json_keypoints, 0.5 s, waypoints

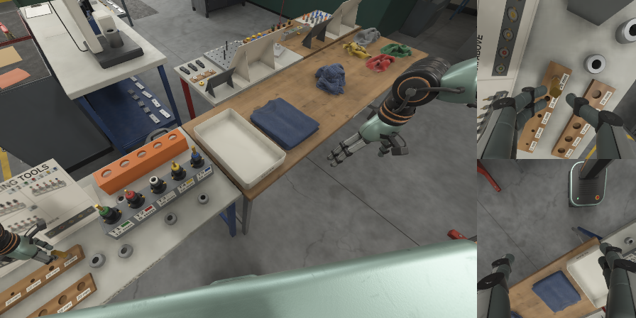R 394 -395 420, 0 0 -100, 0 100 0, 126, tips 0 -75 146, 12 74 147, -12 74 147. L 350 618 120, 0 0 -100, -63 -78 0, 28, tips 0 23 146, 12 -22 147, -12 -22 147. Base. Camera 124 -11 875, 56 -9 -82, -16 -99 0
{"right": {"points": [393.7, -395.4, 540.2, 393.6, -468.4, 420.1, 393.6, -322.3, 420.2], "thumb": [0.0, -74.9, 145.6], "index": [11.5, 73.7, 146.7], "middle": [-11.5, 73.7, 146.7]}, "left": {"points": [349.7, 617.4, 239.8, 334.8, 599.1, 119.7, 364.9, 636.4, 119.9], "thumb": [0.0, 22.9, 145.6], "index": [11.5, -22.1, 147.0], "middle": [-11.5, -22.2, 146.5]}, "base": [0.0, 0.0, 0.000]}

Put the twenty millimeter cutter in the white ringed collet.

{"right": {"points": [394.0, -395.3, 540.2, 393.7, -468.2, 420.1, 393.7, -322.1, 420.3], "index": [11.5, 73.6, 146.8], "middle": [-11.5, 73.6, 146.8]}, "left": {"points": [349.4, 617.6, 189.6, 337.5, 602.8, 69.6, 361.3, 632.4, 69.6], "thumb": [0.0, 17.9, 145.6], "index": [11.5, -16.0, 147.0], "middle": [-11.5, -17.2, 146.5]}}
